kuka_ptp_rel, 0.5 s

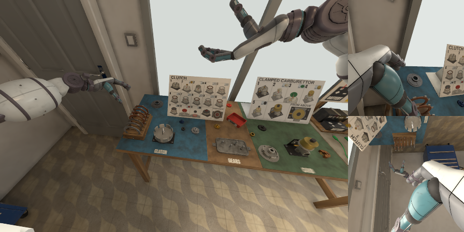R joints 97 63 -57 119 -56 41 2, 665 -85 574, 54 79 30, -27 49 -83, 119, tips 21 -14 152, 30 130 154, 6 130 154. L joints 80 72 -68 90 119 -34 11, 768 395 216, 5 -71 -70, -100 -3 -4, 119, tips 21 14 152, 30 -130 154, 6 -130 154. Torso joints 500. Base. Head 6 46. Camera 183 9 649, 69 8 -72, 11 -99 0

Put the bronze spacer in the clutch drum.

R: PTP_REL {A1 -3.16, A2 2.84, A3 -4.71, A4 -3.10, A5 27.76, A6 -22.78, A7 9.94}
L: PTP_REL {A1 0.12, A2 0.01, A3 0.03, A4 0.01, A5 -0.04, A6 -0.06, A7 0.07}
